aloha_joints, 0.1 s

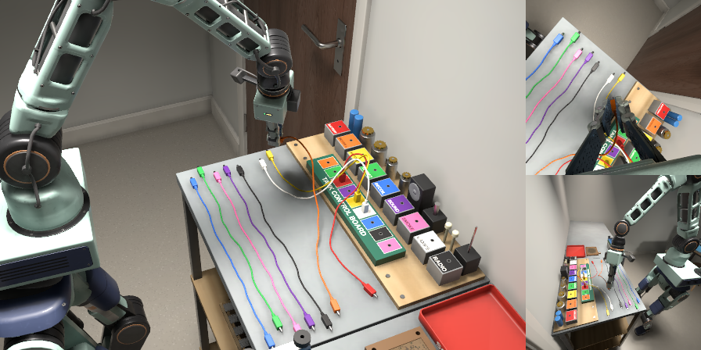R joints 6 25 12 112 21 36 21, 514 121 140, 13 31 -94, 52 79 33, 11. Torso joints 398. Base. Camera 159 -909 1009, 22 71 -67, 95 -30 0
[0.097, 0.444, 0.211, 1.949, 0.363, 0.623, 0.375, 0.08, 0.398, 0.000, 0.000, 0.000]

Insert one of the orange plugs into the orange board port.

[0.065, 0.434, 0.195, 1.984, 0.285, 0.517, 0.321, 0.00, 0.398, 0.000, 0.000, 0.000]
